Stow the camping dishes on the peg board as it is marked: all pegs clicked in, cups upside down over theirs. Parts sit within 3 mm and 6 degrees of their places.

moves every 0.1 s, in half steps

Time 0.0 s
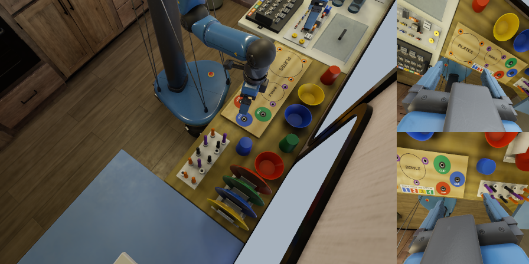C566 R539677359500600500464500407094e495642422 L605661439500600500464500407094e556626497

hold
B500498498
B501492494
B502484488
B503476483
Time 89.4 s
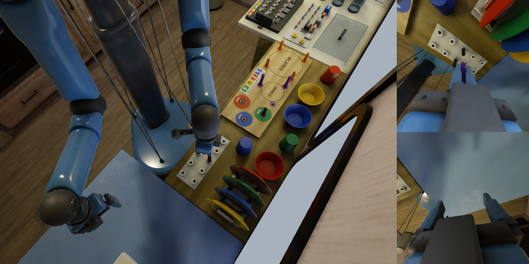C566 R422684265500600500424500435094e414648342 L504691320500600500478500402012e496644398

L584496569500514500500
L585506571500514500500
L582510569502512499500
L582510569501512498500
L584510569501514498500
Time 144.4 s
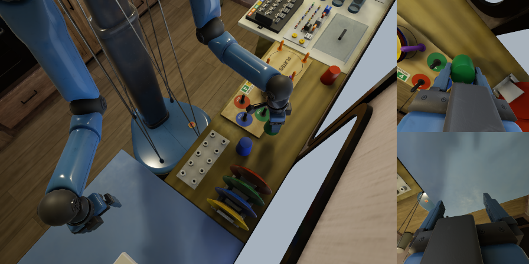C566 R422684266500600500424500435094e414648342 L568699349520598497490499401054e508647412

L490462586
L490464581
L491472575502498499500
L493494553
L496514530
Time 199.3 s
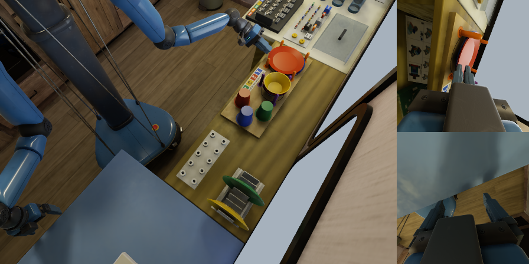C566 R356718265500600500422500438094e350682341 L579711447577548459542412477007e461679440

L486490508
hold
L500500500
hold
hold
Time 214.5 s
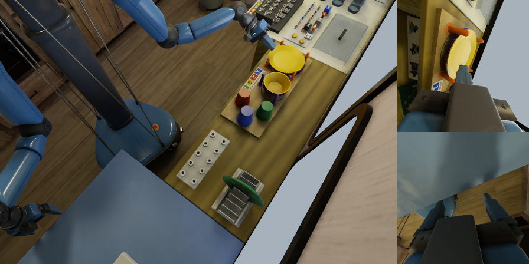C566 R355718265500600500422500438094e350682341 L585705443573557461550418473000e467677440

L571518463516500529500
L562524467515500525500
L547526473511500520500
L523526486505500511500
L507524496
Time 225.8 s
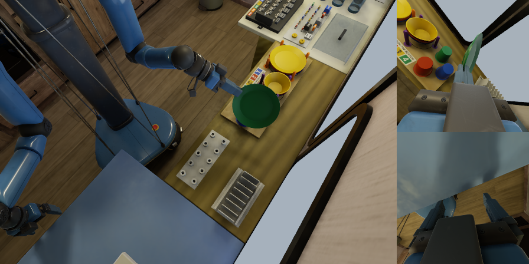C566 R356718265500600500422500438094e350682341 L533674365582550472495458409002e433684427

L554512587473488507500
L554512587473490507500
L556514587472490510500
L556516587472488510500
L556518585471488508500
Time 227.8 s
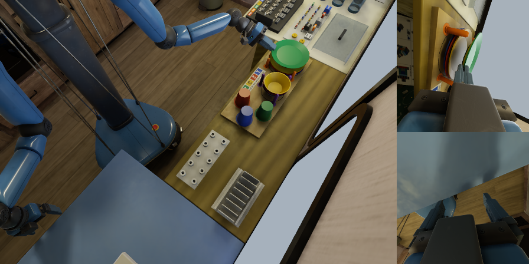C566 R356718265500600500422500438094e350682341 L584706444581540457535408481002e462678440

hold
hold
hold
L500500500501500504500
L500500500504500509500
L502506501504500509500
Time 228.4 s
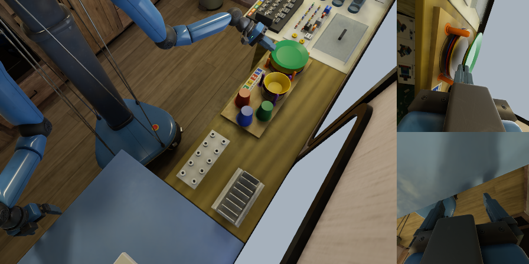C566 R356718265500600500422500438094e350682341 L584707444580544458539410480002e463678440

L502516501504500507500
L500520500503500505500
L500516500
L500508500
hold
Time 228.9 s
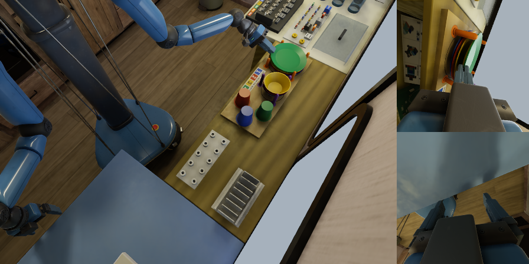C566 R356718265500600500422500438094e350682341 L584711444578548459542412478002e464678440

hold
L498500501500500500510
L500500500500500500506
hold
hold
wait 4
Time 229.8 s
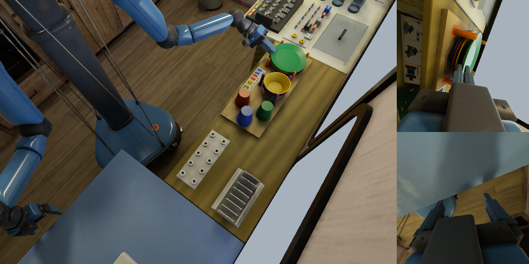C566 R356718265500600500422500438094e350682341 L584711444578548459542412477007e464678440

L496498501
L487494506
L480486511
L474482513
L474484513
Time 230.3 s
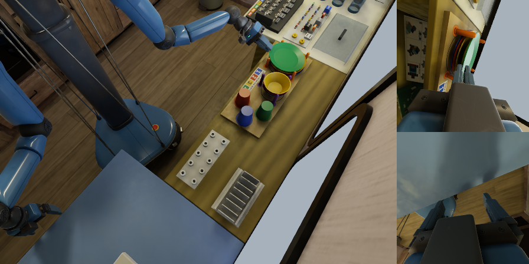C566 R356718265500600500422500438094e350682341 L579708446578548459542412478007e461679440

L484490508
hold
hold
hold
hold
hold
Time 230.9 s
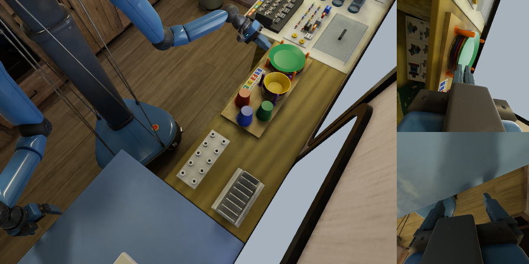C566 R356718265500600500422500438094e350682341 L578707447578548459542412477007e459679439

L504482499500500500493
L511468495501500504500
L533478483507500513500
L556498469512500522500
L570512461513500527500
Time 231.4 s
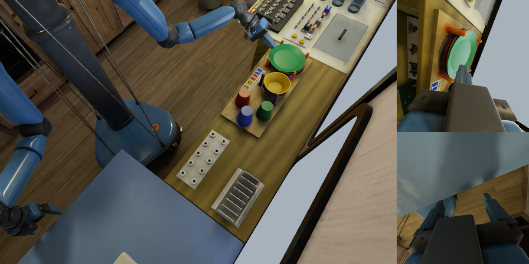C566 R355718265500600500422500438094e350682341 L585703443573557462550418473000e467676440

L572518460516500529500
L562522467515500525500
L547526475510500520500
L525526485505500511500
L507524494503500503500
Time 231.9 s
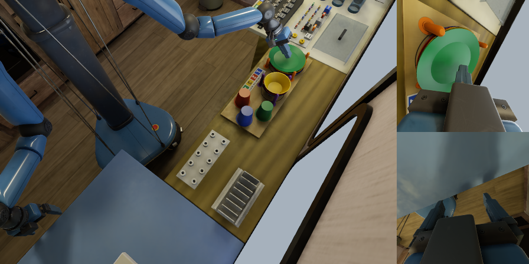C566 R356718264500600500422500438094e350682341 L600710435559574468565433465000e487665439

L498522501
L499518502
hold
L500504500
L502504499
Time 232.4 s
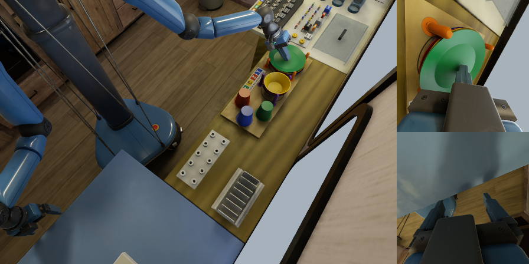C566 R356718264500600500422500438094e350682341 L600714435559574469565433465000e487665438

L504502499
L504502499
L506504498
hold
L503502497
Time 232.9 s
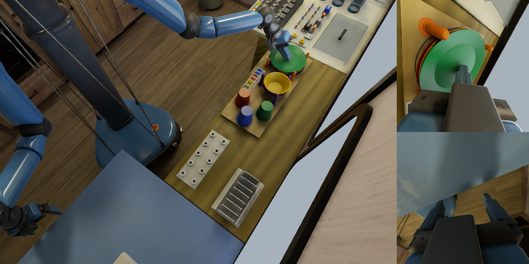C566 R356718265500600500422500438094e350682341 L601714435559574469565433465000e488664439

hold
hold
hold
L500492500
L500478500
L491462506497500497500
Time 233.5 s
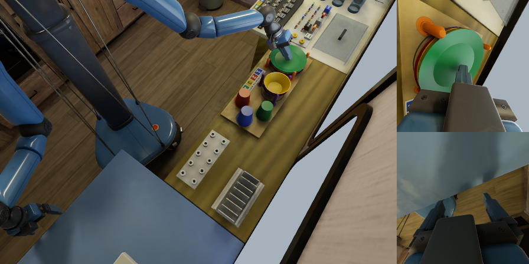C566 R356718265500600500422500438094e350682341 L602711435559574469566433465000e488664438

L474454513496500491500
L448462528490500480500
L424474541484500471500
L413484546481500468500
L419492544484500469500
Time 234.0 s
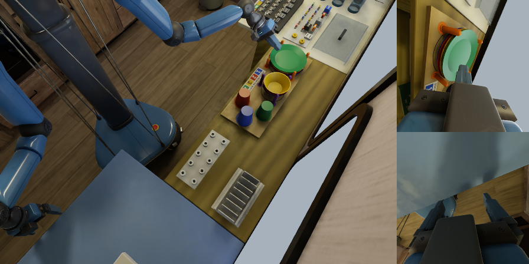C566 R356718265500600500422500438094e350682341 L588703442570560463553420472000e468676440

L446514531488500478500
L476532512
L495528503499500496500
hold
L498502501
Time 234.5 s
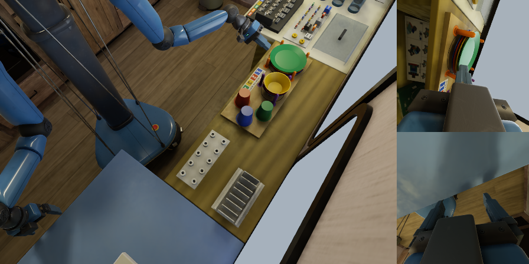C566 R356718264500600500422500438094e350682341 L578707447578547459542412477000e459679439

hold
hold
hold
hold
L488492509500500500540
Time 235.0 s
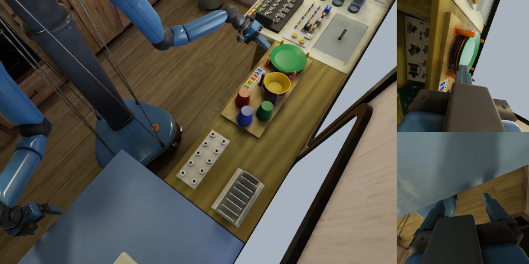C566 R356718265500600500422500438094e350682341 L578707447578548459542412477000e459679439

L474480519500500500540
L461470531500500500540
L451464540500500500540
L447462543500500500540
L450464538500502500540
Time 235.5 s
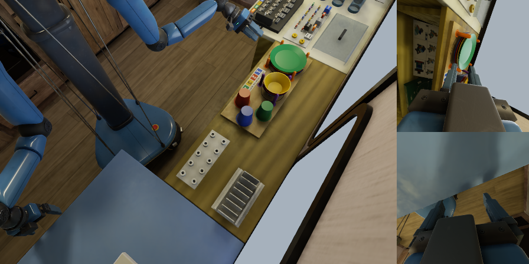C566 R356718265500600500422500438094e350682341 L565698457578548459542412477036e453681440

L460472529498502501540
L473480522498500501540
L487490512500500500536
hold
hold
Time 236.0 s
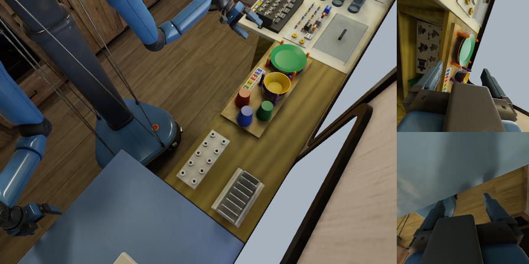C566 R356718265500600500422500438094e350682341 L560695461578548458542412478094e450682440

hold
L505494497497496503500
L509490494492490508500
L514486490487484512500
L519484487481482515500
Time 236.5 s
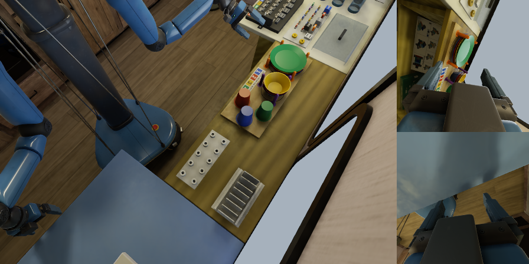C566 R356718265500600500422500438094e350682341 L563693459578550462550414489094e451681440

L521484484479480516500
L519482485479478516500
L519482485480478518500
L521482484480478518500
L521482484479478516500
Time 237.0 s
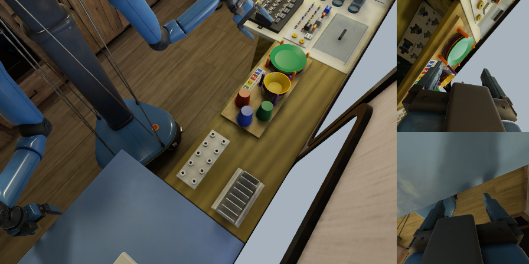C566 R356718265500600500422500438094e350682341 L568688455577555467562423514094e455680440

L519482485479478516500
L519482485480478518500
L521482484480480518500
L520482482480480518500
L519482485479478516500
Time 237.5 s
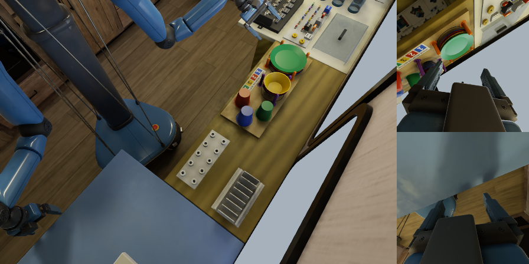C566 R356718265500600500422500438094e350682341 L574683450573562471568441544094e462678440

L519482485477478516500
L518480483478478518500
L518482483480478518500
L518482483479478516500
L519482485479480516500
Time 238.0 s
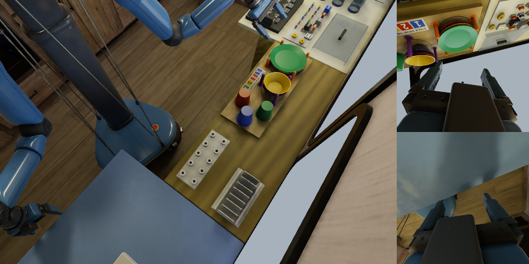C566 R356718265500600500422500438094e350682341 L579678446569567473564461566094e470675440

L517484485481482515500
L513486488487486512500
L508492492490490509500
hold
L502498499
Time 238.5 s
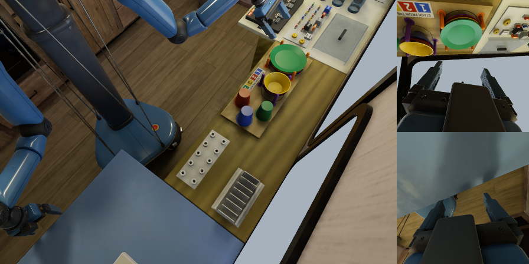C566 R356718265500600500422500438094e350682341 L582676443565571472559476577094e476672440

L500498500500500500500
hold
hold
L499504498504506499460
L498510499506514498460
L495514497510522499460
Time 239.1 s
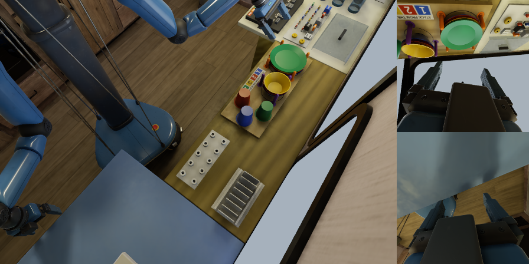C566 R356718265500600500422500438094e350682341 L582676443565571472561474575094e476672440

L495518497512528499500
L495520497514532498460
L495522495514534498460
L495522495514534498460
L495522495514534498460
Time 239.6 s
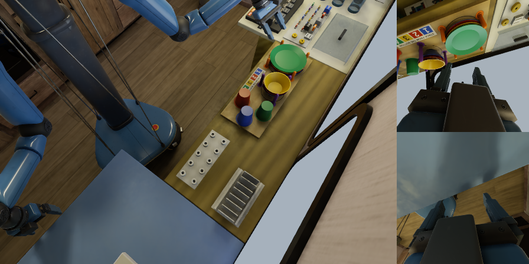C566 R356718265500600500422500438094e350682341 L580682442555574462581464547044e478671442

L493522496514532498460
L493520498514532498470
L493520498515534500500
L495522495514534498500
L495522495514532498500
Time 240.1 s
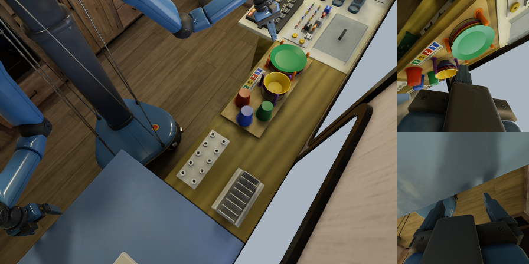C566 R356718265500600500422500438094e350682341 L579688441543579457590459514000e481668443

L493522498514532498500
L493522498514534498500
L493522498514534498500
L494520500514532498500
L494522500515532500500
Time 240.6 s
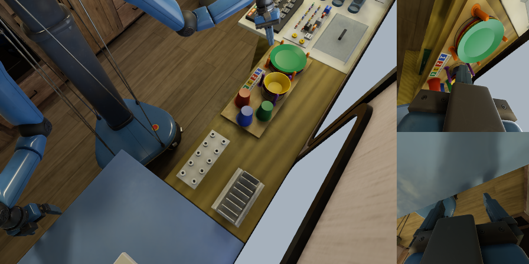C566 R356718265500600500422500438094e350682341 L577694440532584456589458483000e485666444

L494522500514532498500
L494522500514532498500
L493522498514534498500
L493520498516534498500
L494520500516532498500
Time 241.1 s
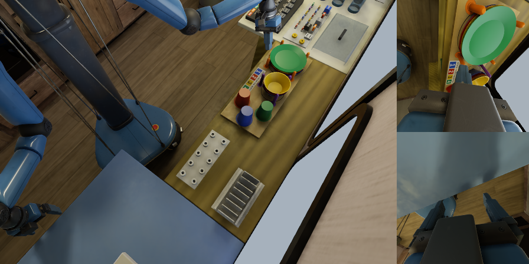C566 R356718265500600500422500438094e350682341 L575701439518590461576462447000e489663443

L494522502514532498500
L494522502514532498500
L494520500514534498500
L496520499514534498500
L496520501514532498500
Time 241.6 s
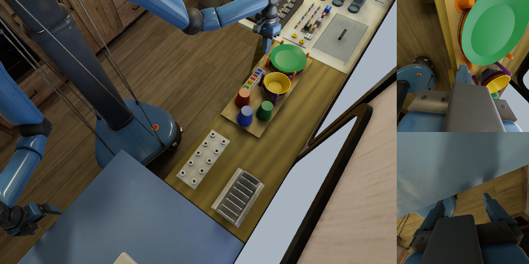C566 R356718265500600500422500438094e350682341 L574707440509595469554470421000e491661441

L496520501514532498500
L496520501514532498500
L497518503516534498500
L497518503516534498500
L499516502514532498500
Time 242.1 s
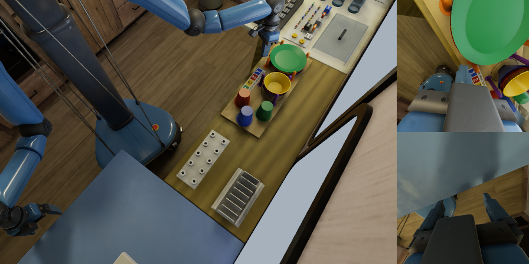C566 R356718265500600500422500438094e350682341 L573713440502598481525481405000e493660438

L501516502514532498500
L501514502514532498500
L501512502514532498500
L501512504514532498500
L503514503514530498500
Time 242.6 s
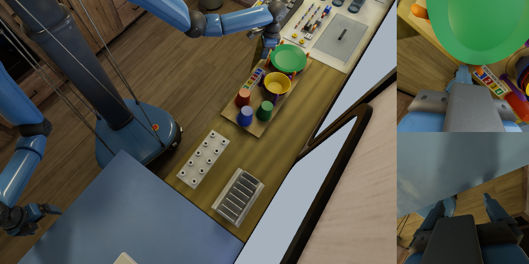C566 R356718265500600500422500438094e350682341 L573717441500600493497493400000e494660435

L503516503510522499500
L502516501506514500500
L502510501504508499500
hold
L500500500
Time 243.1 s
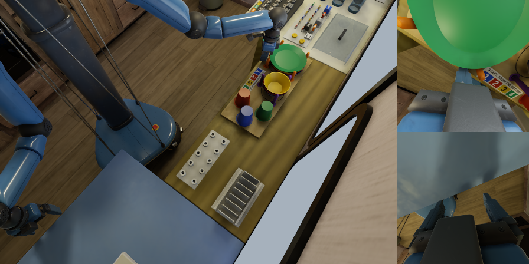C566 R356718265500600500422500438094e350682341 L574720441500600500481500402000e494660434

hold
hold
L506500498
L512498499
L512498499
L508500498
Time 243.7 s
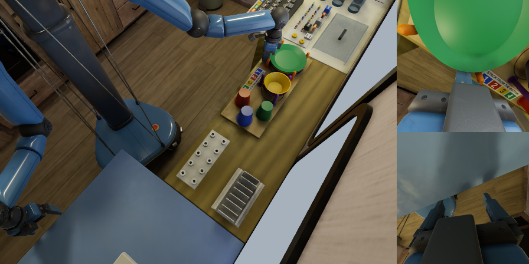C566 R356718265500600500422500438094e350682341 L576720441500600500481500402000e496658434

L508498498
L506498498
hold
hold
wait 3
L494496502
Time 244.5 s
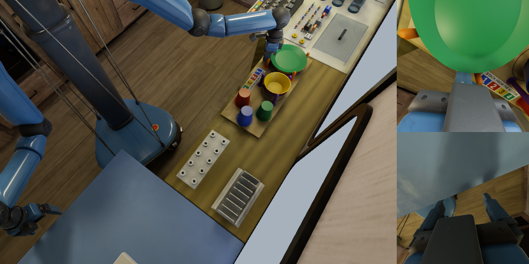C566 R356718265500600500422500438094e350682341 L577720441500600500481500402000e497657434

L489492505
L489484507
L493478506
hold
hold
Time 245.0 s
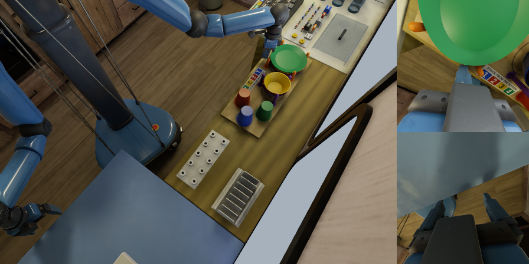C566 R356718265500600500422500438094e350682341 L575716442500600500481500402000e495659434

L500500500
hold
L500498500
R500490500e500492500 L500490500e500490500
R500476500e500476500 L500474500e500474500
R500460500e500462500 L500460500e500462500
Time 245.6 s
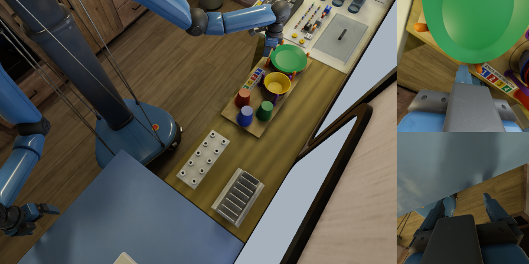C566 R356714264500600500422500438094e350680341 L575713442500600500481500402000e495656434

R498450501e499458498 L500450500e500458500
R498450501e499458498 L498450501e500458500
R500454500e499458498 L498454501e500458500
R500456500e500458500 L500458500e501458502
R500460500e500460500 L500460500e501458502
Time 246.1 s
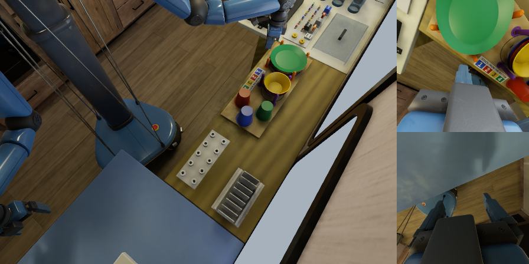C566 R356701264500600500422500438094e350668340 L575699442500600500481500402000e495645434

R501466502e501460502 L500464500e500460500
R501476502e499464504 L500476500e500462500
L500490500
hold
hold
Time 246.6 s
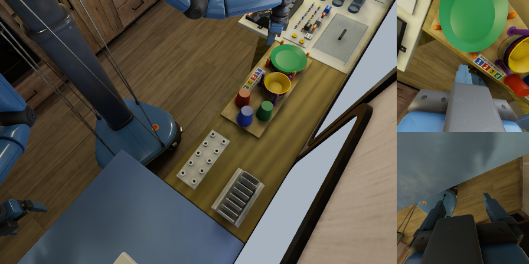C566 R356697265500600500422500438094e350661341 L575695442500600500481500402000e495638434

hold
hold
B501501500
B505505500
B511513500
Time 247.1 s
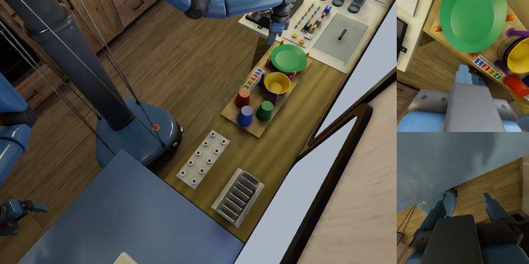C566 R356697265500600500422500438094e351661341 L576695442500600500481500402000e496638434

B518522500
B525529500
B530534500
B532537501
B533539501
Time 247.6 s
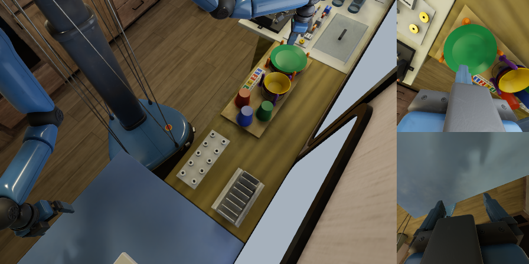C566 R382697264500600500422500437094e372661340 L601696441500600500481500402000e518638433

B533538500
B531536500
B528532500
L498498501 B523527500
B518521500
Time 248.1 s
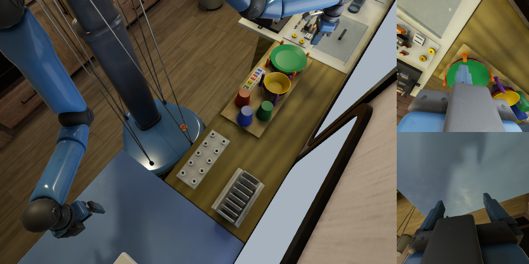C566 R406697263500600500422500437094e397661339 L625696440500600500481500402000e543638432

B511513500
hold
hold
hold
hold
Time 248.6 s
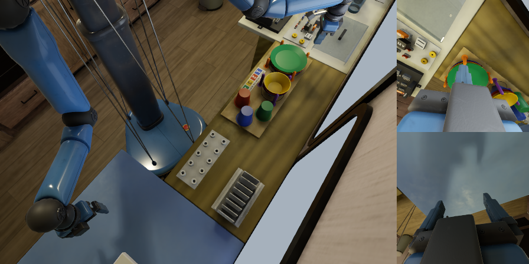C566 R407697263500600500422500438094e402661339 L626695440500600500481500402000e547638432

hold
hold
hold
hold
hold
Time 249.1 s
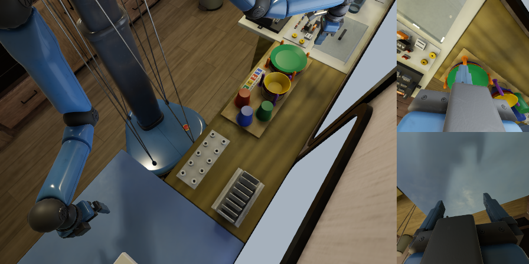C566 R408697263500600500422500437094e402661339 L627696440500600500481500402000e547638432

hold
L498510486
L501524471500498500500
L500538461
L499548457500498500500
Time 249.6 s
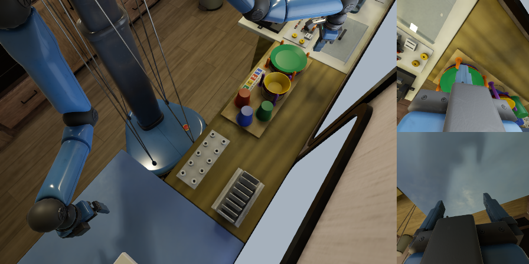C566 R408697263500600500422500438094e402661339 L627702433500600500482500402000e547638430

L498554468
L498556486
L499556496
L500554500
L502542499
